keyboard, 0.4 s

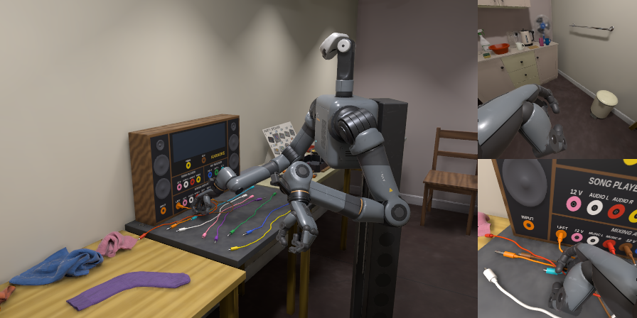R -188 679 1637, -21 89 -40, -73 12 68, 8, tips 18 29 106, 25 63 107, 6 44 74, -13 40 66. L 126 492 938, -50 83 -24, -60 -13 79, 10, tips 17 -27 108, 26 -65 109, 6 -44 75, -13 -40 67. Base. Camera 702, 0 25 97, 100 1 0

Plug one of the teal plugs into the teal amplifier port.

R> a21 f12 z2 thumb -2 -4 2 index 0 5 2 middle 0 0 2 ring 0 0 2
